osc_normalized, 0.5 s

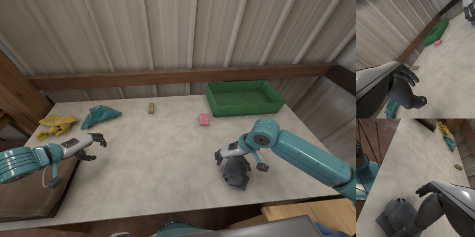R 324 -265 87, -21 -31 -93, 52 77 -38, 96, tips 15 -12 123, 22 106 124, 4 106 125. L 435 264 143, 21 -15 -97, -79 56 -26, 41, tips 15 -19 125, 21 -74 125, 4 -74 125. Base. Head -8 48. Camera 124 -11 633, 66 -9 -74, -14 -99 0

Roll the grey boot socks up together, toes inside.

[-0.015, 0.002, -0.043, -0.013, 0.001, -0.014, -0.40, 0.000, 0.116, 0.005, -0.001, -0.122, 0.008, 0.000, -0.106, 0.000, 0.000, 0.000, 0.000, 0.000, 0.000, 0.000, 0.16, 0.000, 0.000, 0.000, 0.000, 0.000, 0.000, 0.000, 0.000, 0.000, 0.000, 0.000, 0.000, 0.000, 0.000]
